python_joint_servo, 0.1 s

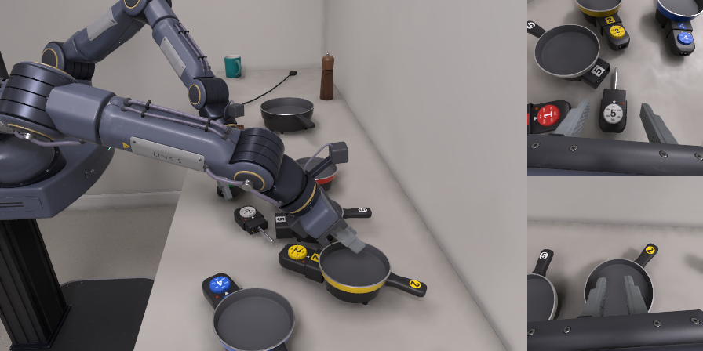R joints 39 62 35 43 -26 38 -36, 742 -463 925, 67 13 -73, 18 -98 -1, 24. L joints -30 70 10 69 -18 18 -17, 563 -247 903, 32 -56 -77, -87 -49 0, 70. Torso joints 533. Camera 599 -996 1335, 1 88 -47, 100 -3 -4
right.servo_j([0.678, 1.090, 0.611, 0.758, -0.462, 0.661, -0.626])
right.gripper.move(0.024)
left.servo_j([-0.517, 1.229, 0.169, 1.196, -0.322, 0.312, -0.295])
left.gripper.move(0.070)
torso.move(0.533)

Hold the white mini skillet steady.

right.servo_j([0.658, 1.124, 0.701, 0.731, -0.441, 0.807, -0.837])
